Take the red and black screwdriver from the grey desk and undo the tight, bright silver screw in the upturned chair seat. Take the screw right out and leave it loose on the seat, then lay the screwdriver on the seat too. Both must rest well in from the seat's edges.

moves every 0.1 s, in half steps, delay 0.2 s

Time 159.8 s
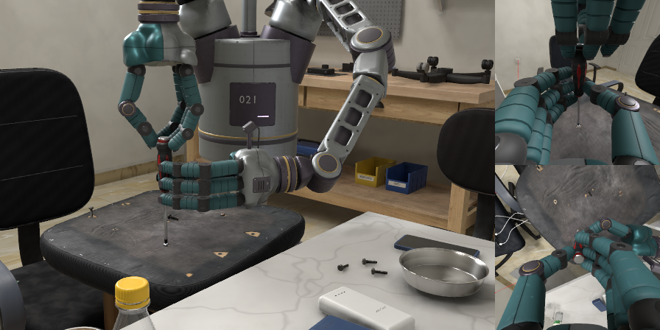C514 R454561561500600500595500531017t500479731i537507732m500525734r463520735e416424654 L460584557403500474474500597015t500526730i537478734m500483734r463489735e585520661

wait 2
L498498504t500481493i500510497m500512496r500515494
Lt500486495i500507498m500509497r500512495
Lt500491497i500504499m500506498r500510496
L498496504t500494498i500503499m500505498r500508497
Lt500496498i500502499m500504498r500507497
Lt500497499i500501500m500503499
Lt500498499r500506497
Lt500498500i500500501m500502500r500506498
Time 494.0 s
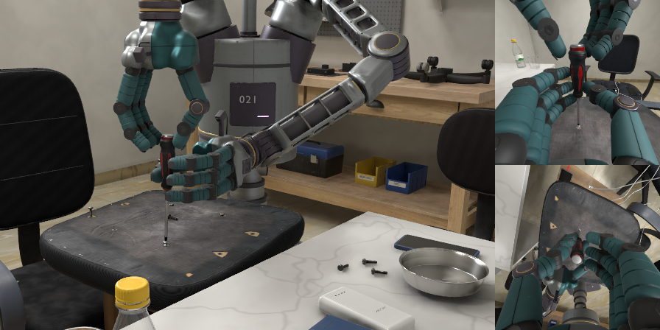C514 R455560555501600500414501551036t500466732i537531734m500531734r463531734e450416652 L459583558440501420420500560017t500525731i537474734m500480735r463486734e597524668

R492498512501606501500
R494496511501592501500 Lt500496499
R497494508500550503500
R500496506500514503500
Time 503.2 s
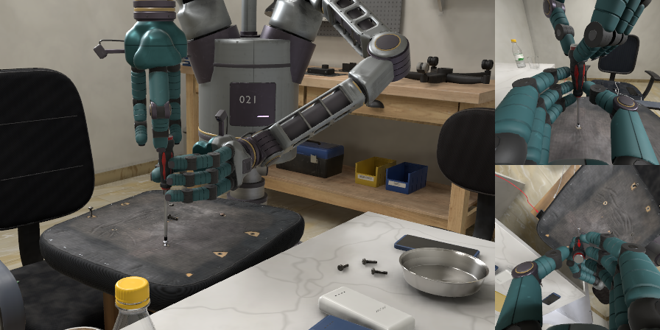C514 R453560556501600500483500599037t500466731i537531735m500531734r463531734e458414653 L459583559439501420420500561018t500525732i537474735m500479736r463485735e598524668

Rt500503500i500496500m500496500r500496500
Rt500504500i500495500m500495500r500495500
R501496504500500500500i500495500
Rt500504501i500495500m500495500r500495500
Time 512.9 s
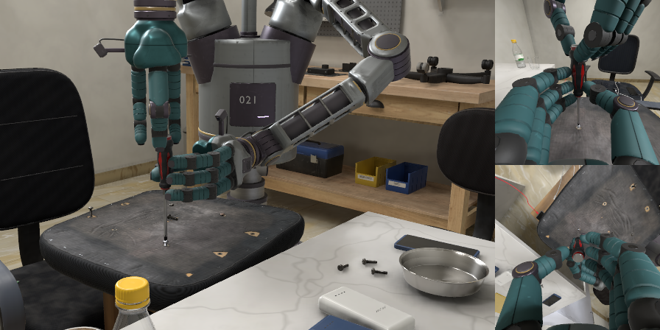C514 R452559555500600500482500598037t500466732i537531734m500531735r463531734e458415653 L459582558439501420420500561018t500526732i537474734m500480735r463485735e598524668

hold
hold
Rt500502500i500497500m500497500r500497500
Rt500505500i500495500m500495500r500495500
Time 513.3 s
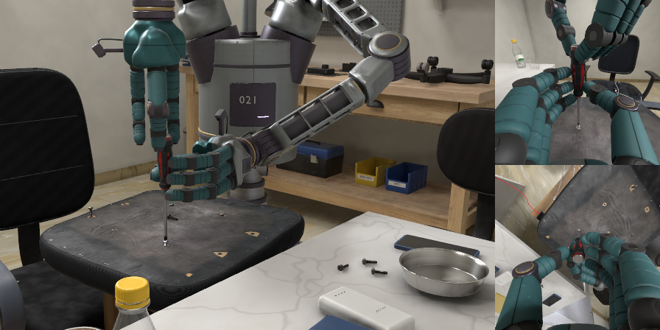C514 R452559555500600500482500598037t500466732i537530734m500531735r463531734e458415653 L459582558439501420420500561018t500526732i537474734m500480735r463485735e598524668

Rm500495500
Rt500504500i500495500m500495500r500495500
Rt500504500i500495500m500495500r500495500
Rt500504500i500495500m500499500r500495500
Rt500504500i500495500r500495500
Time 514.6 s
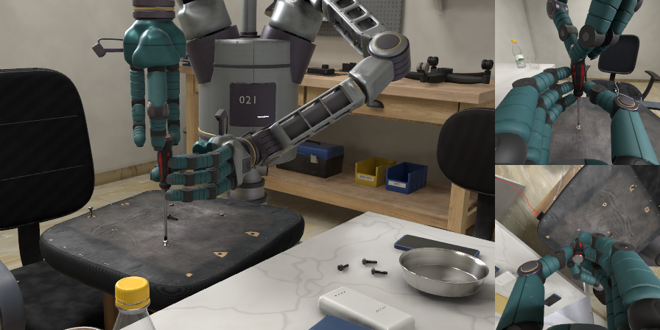C514 R452559555500600500482500598024t500475732i537512735m500527735r463520735e458415653 L459582558439501420420500561018t500526732i537474734m500479735r463485735e598524668

Rt500510497i500498498m500494498r500495498
Rt500513495i500497497m500492497r500493497
R500500503
R501502501500492500500t500507497i500499500m500494498r500495498
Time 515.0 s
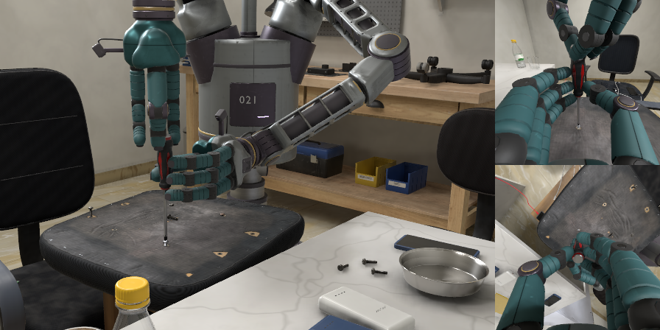C514 R452560555500600500482500598020t500478731i537508732m500526735r463519734e458415653 L459582559439501420420500561018t500526732i537474734m500479735r463485735e598524668

R503502497500454500500t500507498m500493499r500495499
R507504493499412501500t500509497m500492498r500494499
R510504494499392501500i500499500
R513502496500390500500
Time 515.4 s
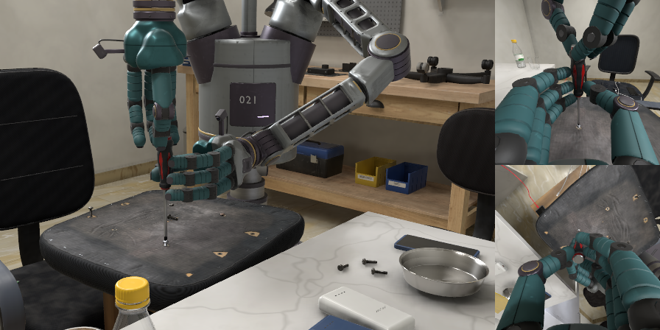C514 R453560554500600500450500587019t500478731i537508733m500525735r463518734e456416652 L459582559440501420420500560019t500527732i537474734m500480735r463486734e598524668

R513504496499390499500r500494498
R514504498499390499500
R514502504499390499500
R515502505499390499500
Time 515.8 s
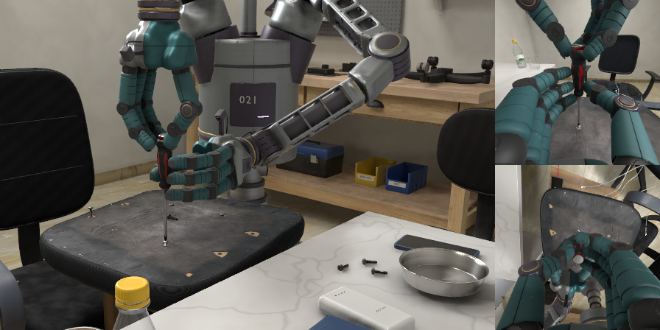C514 R456560553500600500402500522019t500478731i537507732m500525735r463518734e449418651 L459582558440501420420500560019t500527732i537475734m500480734r463486734e598524668

R515502508499390499500e461516495
R513502512499390499500
R510502515499390499500
R510502515500390497500
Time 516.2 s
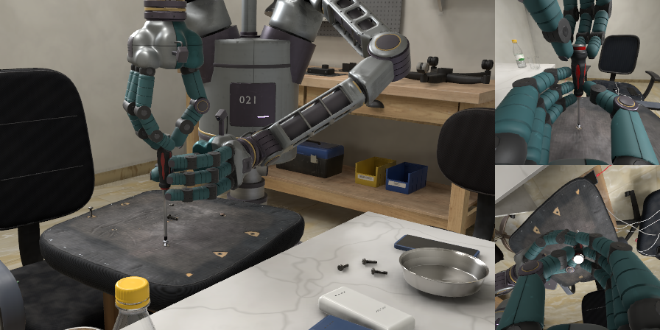C514 R458560554499600500425499434019t500479731i537507732m500525735r463518734e442418651 L459582559440501420420500560019t500527732i537475734m500480734r463486734e598524668

R509502516501392499500
R505502517500392500500
R502502517501392499500
R500502518501392499500
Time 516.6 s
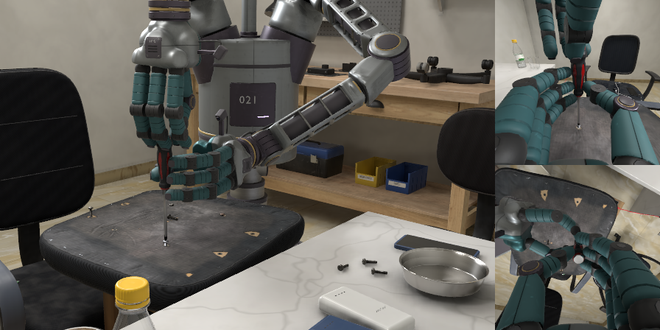C514 R459560556499600499487499401019t500479731i537507732m500526735r463518734e435418652 L459582558440501420420500560019t500527732i537475734m500480734r463486734e598524668

R498502515500394497500e455522497
R495502512501396499500e456528496
R494502511501396499500m500491497
R494504511501396499500
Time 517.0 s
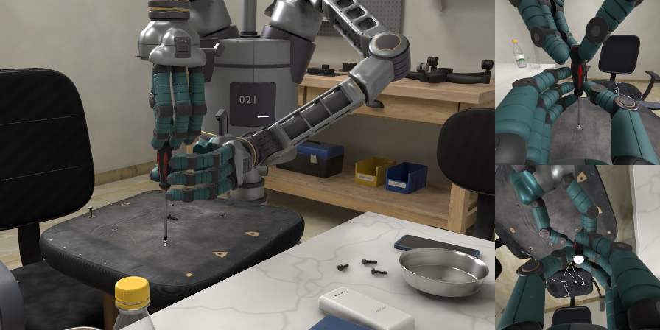C514 R458560559499600499562500422019t500479731i537507732m500526735r463518734e426420653 L459582559440500420420500560018t500527732i537475734m500480734r463486734e598524669

R491502508500398500500
R491502505500400500500
R493504504501400499500
R493502501501400499500 L497494503
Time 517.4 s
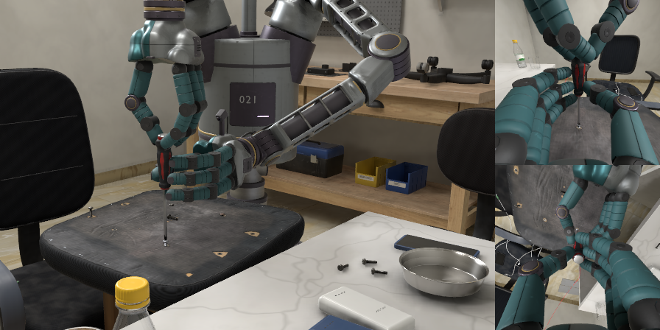C514 R456560560499600499599500487018t500479731i537507732m500525735r463518734e419423654 L459582559440500420420500560018t500526732i537475734m500480734r463486734e598524669

R493502498500400500500e472540493
R496504498500402500500
R496504496500404500500
R497504494500404500500
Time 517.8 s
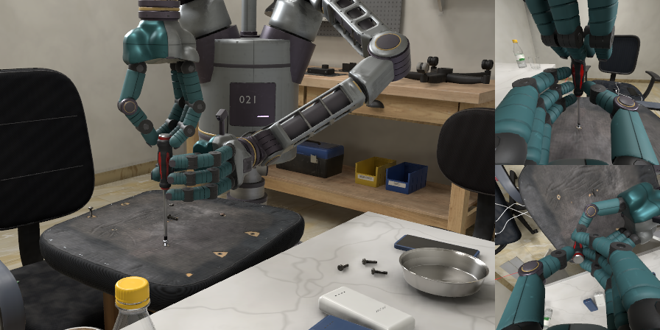C514 R454559559500600500581501558018t500478731i537507732m500525735r463518734e412428654 L459582559440501420420500560018t500526732i537474734m500480734r463486734e598524668

R502504493500404500500
R502502493500404500500
R502502493500412500500
R503504497500446500500
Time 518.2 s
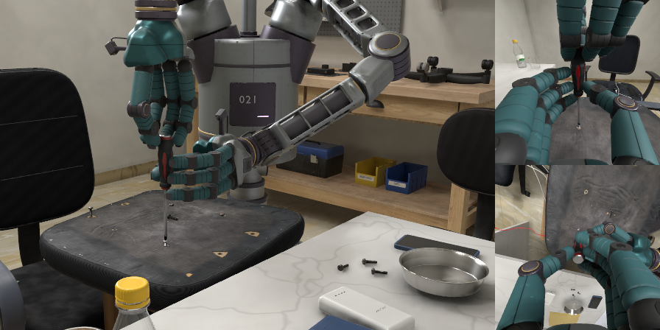C514 R453559557500600500523500597018t500478731i537507732m500525734r463517734e410433653 L459582559440501420420500560019t500526732i537474734m500480734r463486734e598524668

hold
hold
Rr500495499
R503502503500504500500t500504499m500496499r500498500
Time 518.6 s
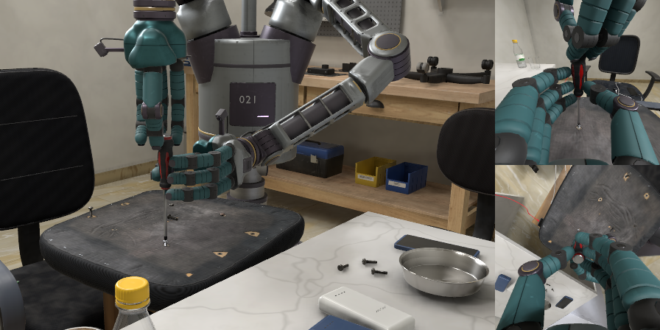C514 R453559556500600500499500600018t500478731i537507732m500525734r463518734e409435653 L459582559440501420420500560019t500526732i537474734m500480734r463486734e598524668

R504500504500514500500t500499500m500501500r500500499
R505498509500544500500i500501500r500501500e504506496
R505496514500576500500t500498500i500502500m500502500r500501500
R506496516500594500500t500498500i500503500m500502500r500502500
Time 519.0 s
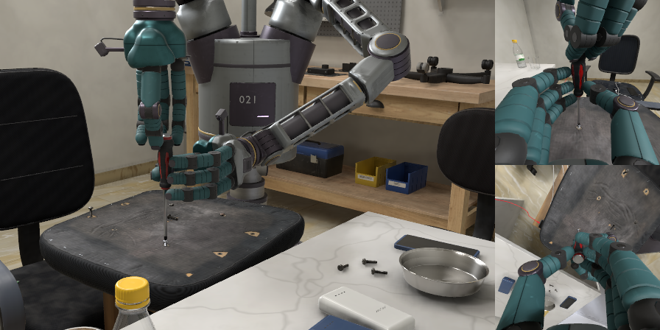C514 R453559556500600500515500599022t500477731i537507732m500526735r463519734e409435653 L459582559440501420420500560019t500526732i537474734m500479735r463486734e598524668

R508494515500596500500t500497500i500504500m500502500r500503500
R509496513500594500500t500491500i500516501m500508499r500510500
R511494512501596499500t500490499i500520501m500510499r500510500
R512496511501598499500t500490500i500517502m500505500
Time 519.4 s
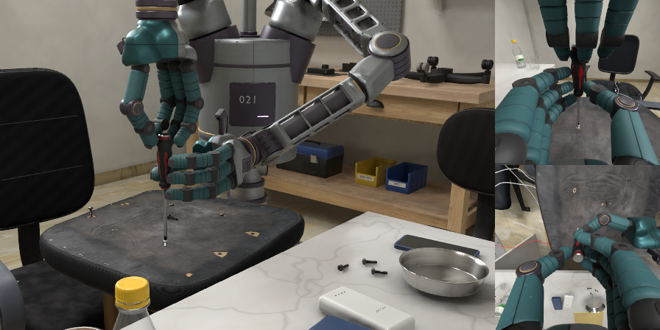C514 R454559559500600499576500564031t500471732i537513733m500530735r463523734e412428654 L459582559439501420420500561019t500526732i537474734m500479735r463486734e598524668

R512494508501598501500t500497500i500510501m500499500e529492493
R512494505501596501500t500501500i500504501m500496500e530496492
R513494502501596499500t500503500m500495500
R513496502501598499500r500501500 L501496501
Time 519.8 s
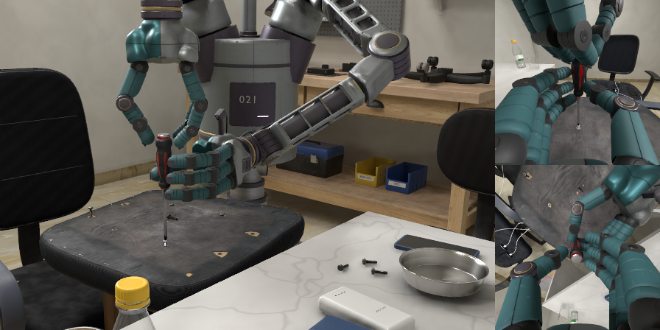C514 R456559560500600499600500494042t500464731i537530734m500534734r463530734e417423654 L459582559439501420420500561019t500526732i537474734m500479735r463486734e598524668

R513496499501598501500
R513496496501598501500
R513494494500600500500
R509494492500602500500
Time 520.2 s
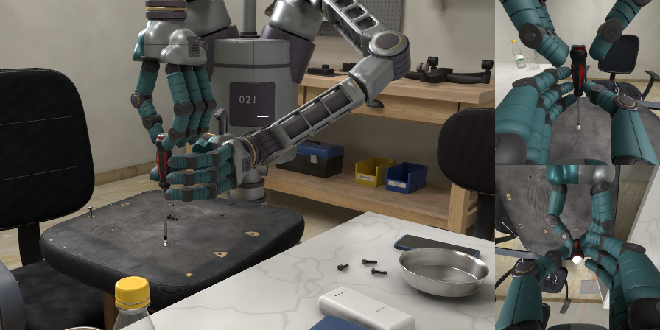C514 R459559559500600500568500427037t500466731i537531734m500531734r463531734e425420654 L459582559439501420420500561019t500526732i537474734m500479735r463486734e598524668

R506494492500602500500
R503496492500602500500
R502496490500604500500e532510490
R501496489499606499500
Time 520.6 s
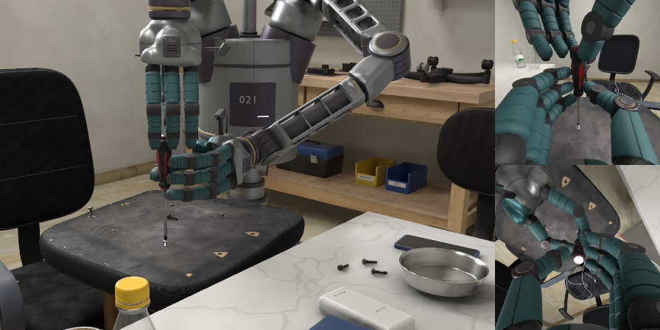C514 R460559557500600501496501400037t500466731i537531734m500531734r463531734e434418653 L459582559439501420420500561019t500526732i537474734m500479735r463486734e598524668

R496498490499606499500
R495496491499606501500
R493496493499606501500
R492496494499606501500
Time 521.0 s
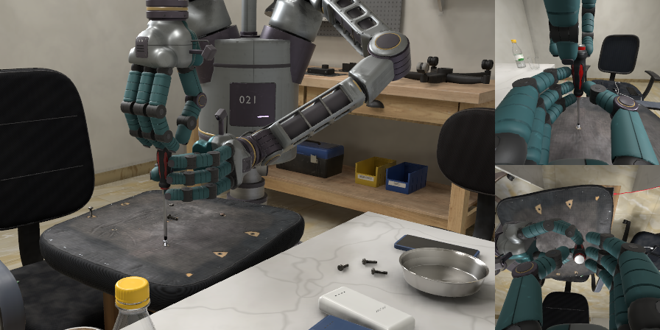C514 R459559554501600501424501436037t500466731i537531734m500531734r463531734e441418652 L459582559439501420420500561019t500526732i537474734m500479735r463486734e598524668

R487496498500606500500
R487496501500606500500
R487496504499606501500e526504496
R488496505499606501500
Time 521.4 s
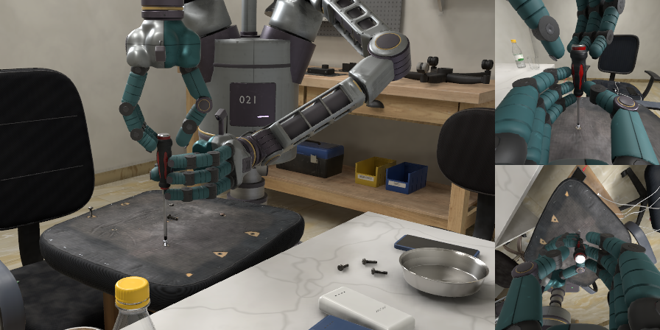C514 R456559553501600501401501513037t500466731i537531734m500531735r463531734e448418651 L459582559439501420420500561019t500526732i537474734m500479735r463486734e598524668

R490496509499606501500
R491496511501606501500
R494494511501606501500
R494496511500592503500
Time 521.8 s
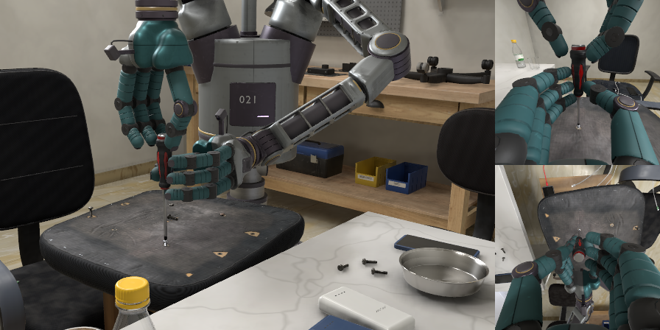C514 R454559554501600500442500582037t500466731i537531734m500531735r463531734e454416652 L459582559439501420420500561019t500526732i537474734m500479735r463486734e598524668

R497496508500550503500
R501496504500514503500
hold
hold
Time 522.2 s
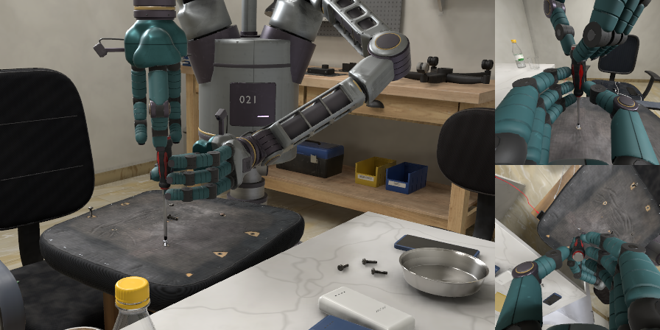C514 R453559555501600500483500599037t500466731i537531734m500531735r463531734e459415653 L459582559439501420420500561019t500526732i537474734m500479735r463486734e598524668

hold
R494496503500498500500
R491496502
R491496502
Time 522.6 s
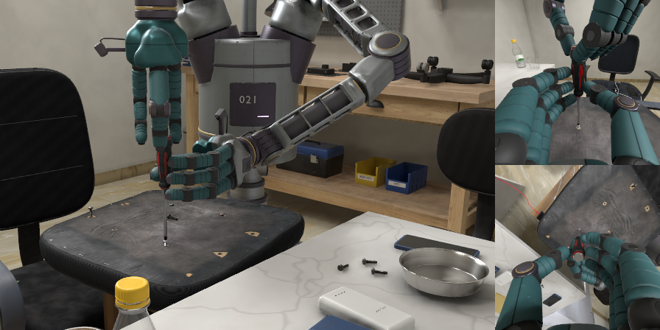C514 R453559556500600500482500598037t500466731i537531734m500531735r463531734e459415653 L459582559439501420420500561019t500526732i537474734m500479735r463486734e598524668

hold
hold
R503496503
Rt500502500i500497500m500497500r500498500
Rt500504500i500495500m500495500r500496500
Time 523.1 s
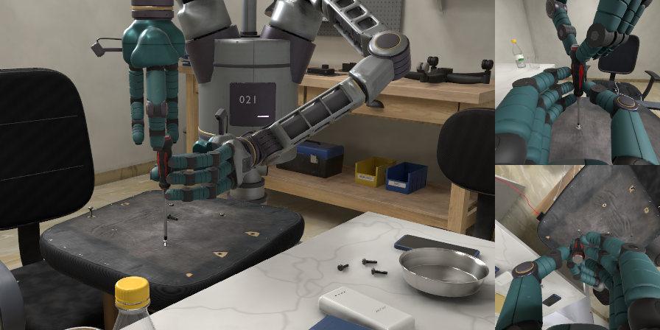C514 R452559555500600500482500598037t500466731i537531734m500531735r463531734e458415653 L459582559439501420420500561019t500526732i537474734m500479735r463486734e598524668

Rm500495500r500496500
Rt500504500i500495500m500495500r500496500
Rt500504500i500495500m500495500r500496500
Ri500495500m500495500r500496500
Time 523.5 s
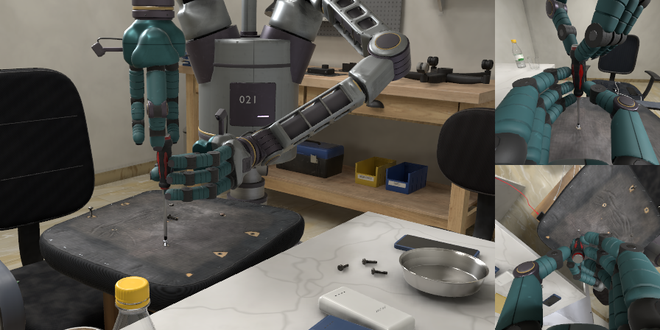C514 R452559556500600500482500598029t500470731i537526734m500526735r463528734e458415653 L459582559439501420420500561019t500526732i537474734m500479735r463486734e598524668

Rt500504501i500495500m500500499r500496500
Ri500495500m500501499r500496500
Rt500499500i500495500m500501500r500496500
Ri500495500r500496500
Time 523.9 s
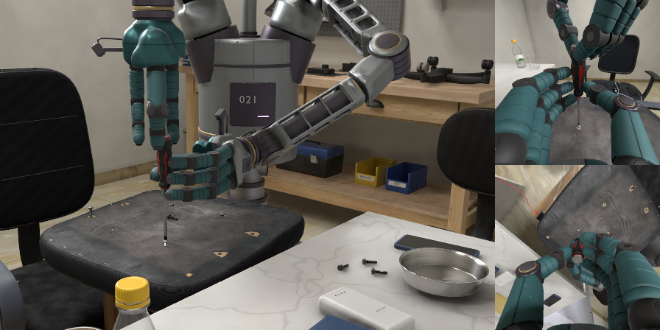C514 R452559556500600500482500598023t500473732i537521735m500524735r463523734e458415653 L459582558439501420420500561019t500526732i537474734m500479735r463486734e598524668

Ri500495500m500501500r500496500
Ri500495500r500496500
Ri500495500m500501500r500495500
Ri500495500r500501500
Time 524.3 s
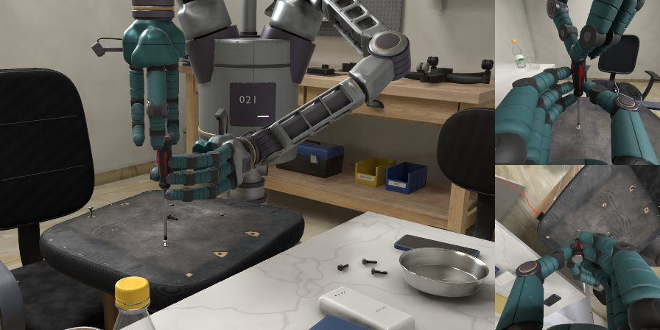C514 R452559556500600500482500598025t500472732i537515735m500526735r463519734e458415653 L459582559439501420420500561019t500526732i537474734m500479735r463486734e598524668

Rt500504499i500499499m500498499r500499499
Rt500507498i500499499m500496499r500497499
Ri500500499r500496499
R500500503t500504499r500497499
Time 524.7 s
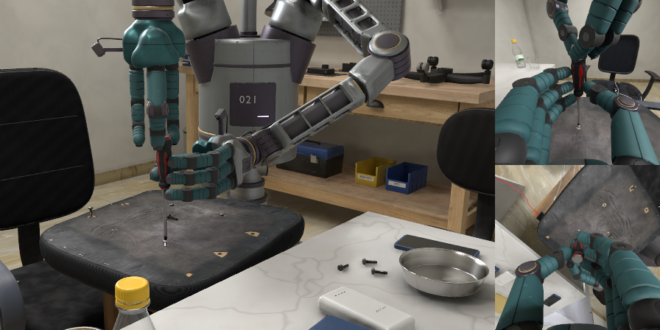C514 R452559556500600500482500598022t500475731i537510734m500525734r463518734e458415653 L459582559439501420420500561019t500526732i537474734m500479735r463486734e598524668

R501504501500492500500t500504498
R503504497500454500500t500505498i500499499m500496499r500496498
R507504493500414500500t500507497i500498499r500495498
R510502494500394500500t500507498m500494498
R512502495499388499500t500508498i500498499e461520489
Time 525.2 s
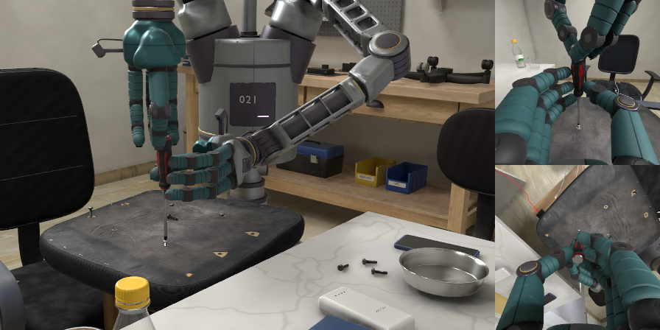C514 R452560555500600500460500591021t500476730i537510733m500525734r463517734e455416652 L459582559440501420420500560019t500526732i537475734m500480735r463486734e598524668

R513502496497388500500t500507498e459518491
R514502501499390499500
R517502504500390500500 Lt500494498i500502499m500501500r500501500
R515502505499390499500
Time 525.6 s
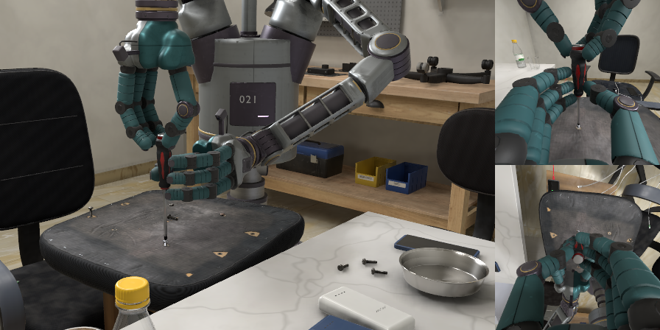C514 R455560553500600500405500531020t500477730i537508732m500525734r463517734e448418651 L459582559440501420420500560019t500527732i537475734m500480734r463486734e598524668

R516502509499390499500
R512502513499392499500
R510502515500392500500
R510502515500390500500
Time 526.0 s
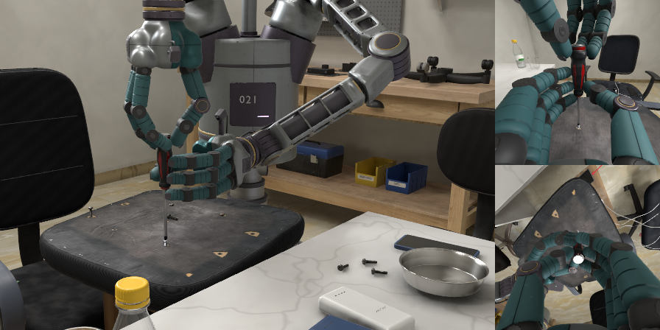C514 R458560554500600500413499451020t500477730i537508732m500525734r463517734e442418652 L459582559440501420420500560019t500527732i537474734m500479735r463486735e598524668

R506502516501390499500e459520496
R502502517501390499500e456522496
R501502516501392499500e458522498
R499502517500394500500
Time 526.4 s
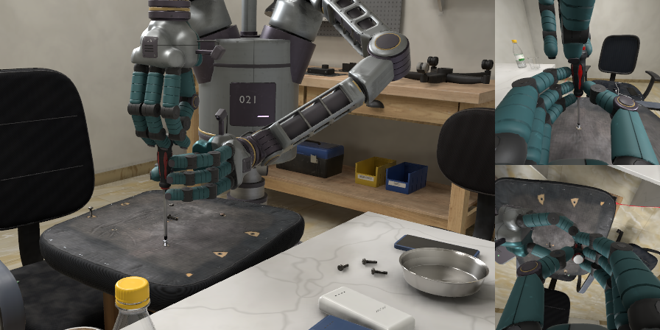C514 R459560556499600500477500403020t500477730i537508732m500525734r463517734e434419652 L459582559440501420420500560019t500526732i537474734m500480735r463486735e598524668

R498502515501394499500
R495502515501394499500m500492497
R492502512501396499500
R491502508500398500500
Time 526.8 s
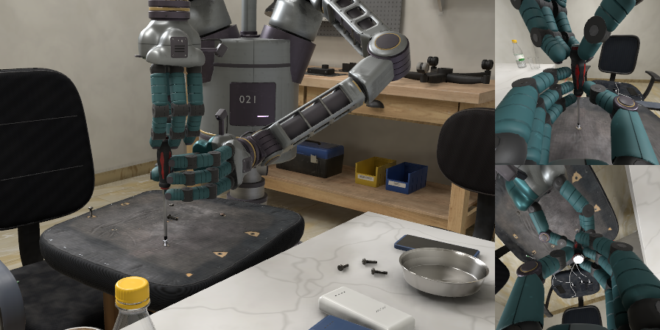C514 R459559559500600500555500416020t500477730i537508732m500525734r463517734e426420653 L459582559440501420420500560018t500526732i537474734m500480735r463486735e598524668

R491502508500398500500
R491502505501398499500
R490502504501400499500e465540494 L500494503
R492502500500400500500
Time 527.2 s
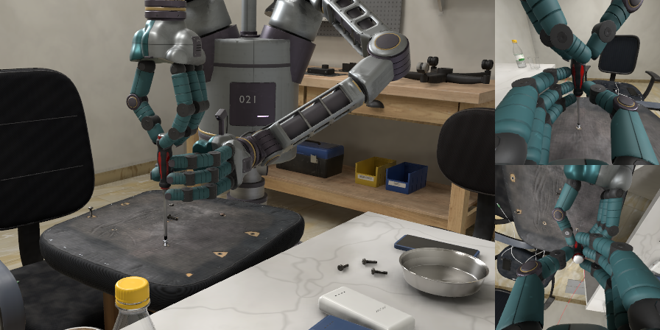C514 R456559560499600500598501479020t500477730i537508732m500525734r463517734e419423654 L459582559440501420420500560018t500526732i537474734m500479735r463486735e598524668

R493502498499402499500
R493502495499404499500 Lm500502500r500503499
R496502496500404500500
R499502496500402500500
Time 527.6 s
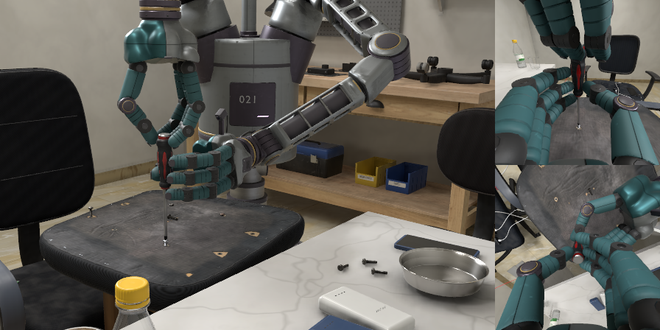C514 R454559559500600500586500550020t500477730i537508732m500525734r463516734e412428654 L459582559440501420420500560018t500526732i537474733m500479735r463486735e598524668

R502502493500402500500
R500502492500404500500e489544488
R505502493500414500500
R503502497500448500500
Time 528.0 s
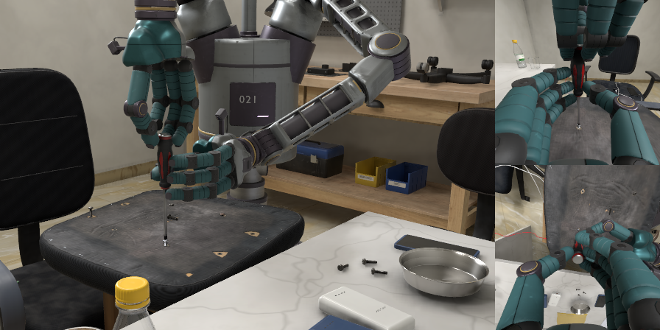C514 R452559557500600500531500595020t500476730i537508732m500525734r463516734e409434653 L459582559440501420420500560018t500526732i537474734m500479735r463486735e598524668

hold
hold
Rt500506498m500493498
R503500503500502500500t500503499m500497499r500498499
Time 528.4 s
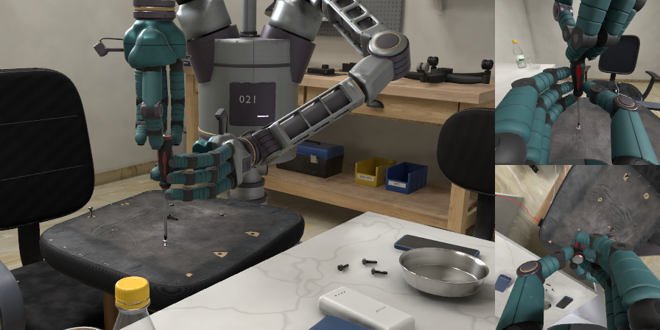C514 R452559556500600500499500600020t500477730i537508732m500525734r463517734e408436653 L459582559440501420420500560018t500526732i537474734m500479735r463486735e598524668

R504500504500512500500t500499500m500501500r500501500
R502498509500546500500i500501500
R501494516500578500500t500498500i500502500m500502500r500501500
R502494517500592500500t500498500i500503500m500502500r500501500
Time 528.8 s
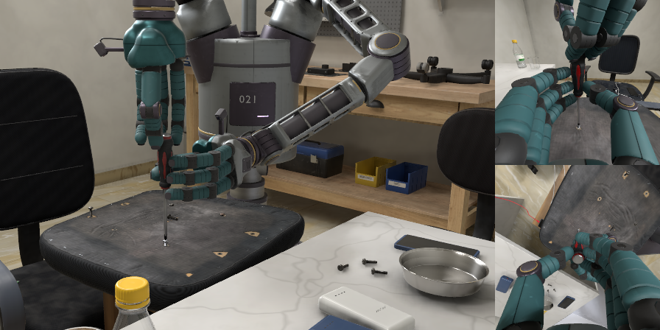C514 R452559556500600500508500600022t500476730i537508732m500526734r463518734e409434653 L459582559440501420420500560018t500526732i537474734m500479735r463486735e598524668

R504494513500594500500t500497500i500504500m500503500r500503500e514486501 L501496501
R508494512500594500500t500490500i500515501m500507500r500512500e519490497
R509494510501596499500t500491501i500519502r500511500e524490494
R512494511503598500500t500494501i500517502m500504500e529488496
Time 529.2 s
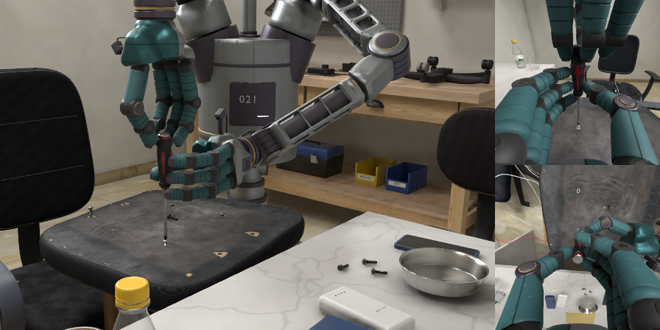C514 R453559559500600499570500571028t500473730i537511732m500528734r463521734e411428655 L459582559439501420420500561018t500525732i537474734m500479735r463486735e598524668

R512494508503598500500t500499501m500499500e533490492
R514494506501598501500i500504501e533492492
R514496504500596500500e536494489
R514496501500596500500e537494491
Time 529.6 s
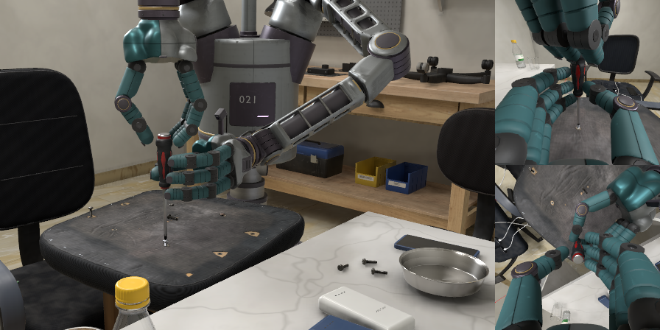C514 R455559560500600500600500494038t500466732i537530734m500532734r463531734e416424655 L459582559439501420420500561018t500525732i537474734m500479735r463486735e598524668

R514494498500598500500i500501500
R513494496501600499500
R512496495501600499500
R507496493500600500500
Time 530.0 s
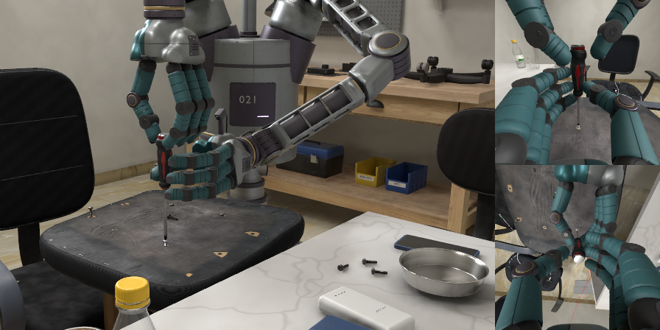C514 R458559560500600500575500434037t500466732i537531735m500532734r463531734e424420654 L459582559440501420420500560018t500525732i537474734m500479735r463486735e598524668

R506496492500602500500
R505494490500604500500
R503496489500604500500e535510488
R501496489500604500500
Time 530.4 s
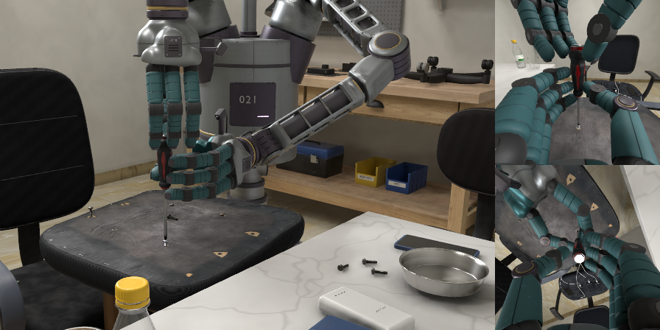C514 R459559558500600500505500400037t500466732i537531735m500532734r463531734e432418653 L459582559440501420420500560018t500525732i537474734m500479735r463486735e598524668

R495498491500606500500
R495496491500606500500
R493494493499606501500
R490494495499606501500
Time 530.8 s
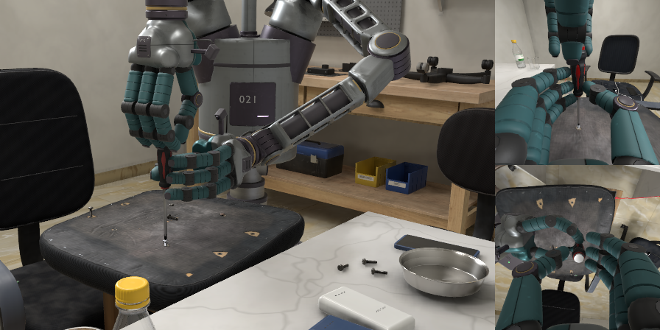C514 R458559555500600501431501428037t500466732i537531735m500532734r463531734e440418651 L459582559440501420420500560018t500525732i537474734m500479735r463486735e598524668

R489496497499606501500
R489498499499606501500
R489498502499606501500e527506497
R488496505499606501500
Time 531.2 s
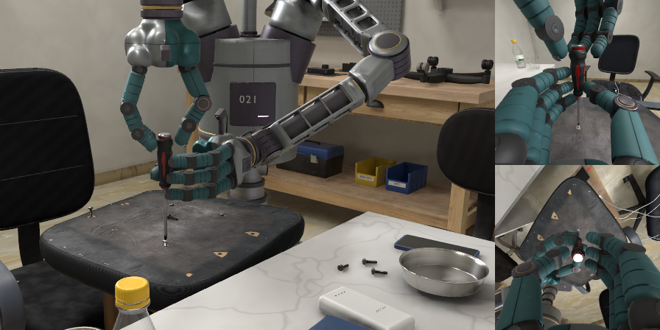C514 R456559553501600501400501502037t500466732i537531735m500531734r463531734e447417651 L459582559439501420420500561018t500525732i537474734m500479735r463486735e598524668

R487494509500606500500
R491494511500606500500
R492496512500606503500
R495496512500592503500
